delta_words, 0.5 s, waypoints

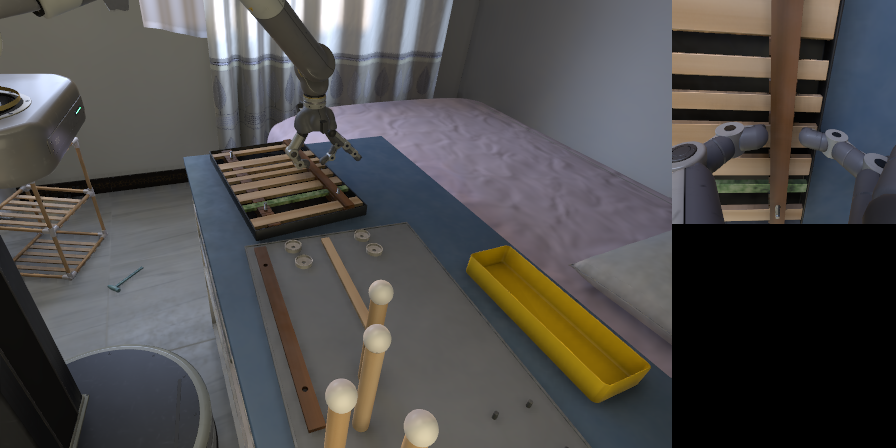R -23 538 1058, 4 100 2, 89 -5 46, 31, tips 0 -29 158, 30 124 157, 0 26 161, -30 125 157. Base. Camera 1366, 4 57 82, 100 -7 0

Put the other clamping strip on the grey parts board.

R down 5 near 1 tipaway 0 close 10t500505500i500500500m500494500r500501500 B500500500
